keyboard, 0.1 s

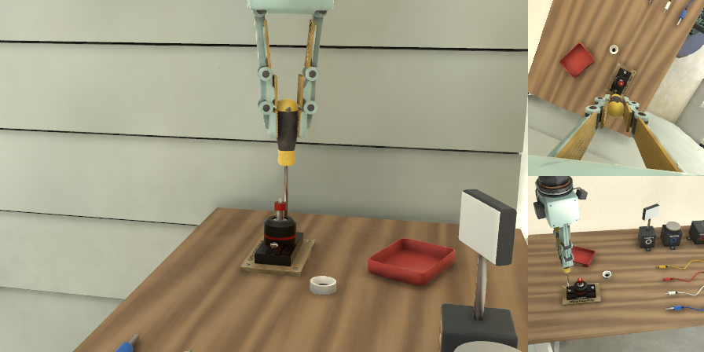R 35 178 1028, 0 100 0, -100 0 -9, 30. Camera 1234, 0 25 97, 100 0 0

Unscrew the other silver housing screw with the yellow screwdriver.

> q9 x9
